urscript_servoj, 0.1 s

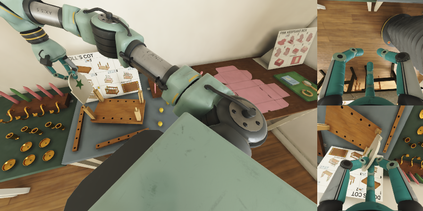R joints 100 2 -84 42 -137 133 129, 621 -54 296, -5 -4 -100, 75 66 -6, 2, tips 0 -11 146, 6 6 144, -5 6 144. L joints 120 74 -92 123 -120 137 -89, 340 370 325, 0 0 -100, 0 -100 0, 38, tips 0 27 147, 23 -14 147, -23 -13 147. Torso joints 362. Base. Head -46 54. Camera 77 -50 606, 40 -42 -81, -72 -70 0
servoj([1.7511, 0.0367, -1.4581, 0.7290, -2.3990, 2.3276, 2.2601]) # right
rq_move(252) # right
set_thumb([0.000, -0.011, 0.146]) # right
set_index([0.006, 0.006, 0.144]) # right
set_middle([-0.005, 0.006, 0.144]) # right
servoj([2.0865, 1.2903, -1.5992, 2.1524, -2.0916, 2.3936, -1.5562]) # left
rq_move(188) # left
set_thumb([0.000, 0.027, 0.147]) # left
set_index([0.023, -0.014, 0.147]) # left
set_middle([-0.023, -0.013, 0.147]) # left
set_torso([0.362])
set_base([0.000, 0.000, 0.0000])
set_head([-0.7990, 0.9479])

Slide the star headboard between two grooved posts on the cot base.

servoj([1.7380, 0.0456, -1.4514, 0.7522, -2.4018, 2.3178, 2.2796]) # right
rq_move(255) # right
set_thumb([0.000, 0.005, 0.137]) # right
set_index([-0.008, -0.005, 0.134]) # right
set_middle([0.008, -0.005, 0.133]) # right
rq_move(187) # left
set_middle([-0.023, -0.014, 0.147]) # left
